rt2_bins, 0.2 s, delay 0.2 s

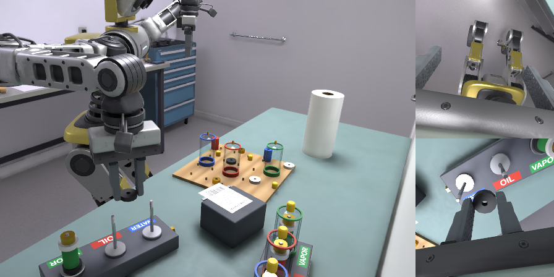R 184 -627 146, 0 1 -100, -90 -44 -1, 30. L 254 115 287, 0 0 -100, 0 -100 0, 110. Base. Camera 311 -1145 476, 2 92 -39, 100 0 5

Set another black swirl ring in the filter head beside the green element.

0 125 123 125 128 128 128 205 128 128 128 128 128 128 0 128 128 128
